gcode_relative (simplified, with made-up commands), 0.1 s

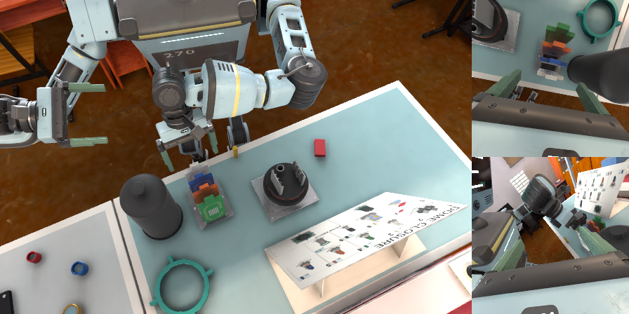R 422 -223 348, -2 97 -23, 95 -5 -31, 110. L 484 -47 197, 31 6 -95, 27 -96 3, 110. Base. Camera 901 32 951, -47 3 -88, 16 99 -5

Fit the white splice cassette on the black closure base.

T2 G91 G1 X0.3 Y-0.5 Z0.0 A0.4 B-0.2 C-0.2 S110.0
